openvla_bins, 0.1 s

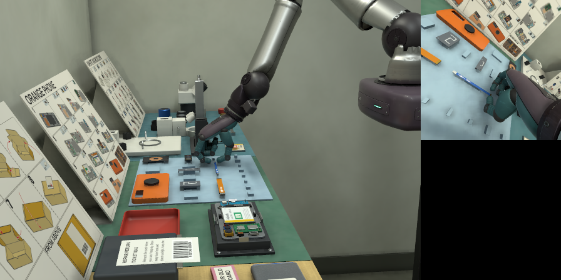R 9 65 1318, 2 97 26, -100 4 -6, 5, tips 18 32 107, 18 61 108, 6 43 75, -10 40 66, -22 39 60. Base. Camera 406, -2 -97 -25

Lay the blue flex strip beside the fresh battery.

128 128 128 128 128 128 10 128 130 128 128 126 128 128 128 128 128 128 128 128 128 128 128 128 128
